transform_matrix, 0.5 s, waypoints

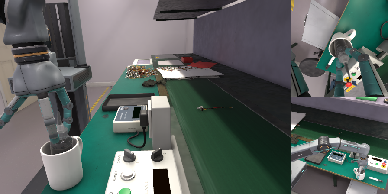R 661 335 135, 0 7 -100, 0 100 7, 95, tips 0 -119 120, 23 13 152, -19 10 151. Camera 1026 546 321, -95 -2 -31, -1 100 -4
matrix: -1.000 -0.003 0.001 0.661 -0.003 0.998 0.067 0.335 -0.001 0.067 -0.998 0.135; gripper: 0.095; thumb: 0.000 -0.119 0.120; index: 0.023 0.013 0.152; middle: -0.019 0.010 0.151

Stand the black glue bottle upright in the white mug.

matrix: -1.000 -0.003 0.002 0.661 -0.003 0.998 0.068 0.334 -0.002 0.068 -0.998 0.148; gripper: 0.102; index: 0.028 0.016 0.151; middle: -0.024 0.013 0.150
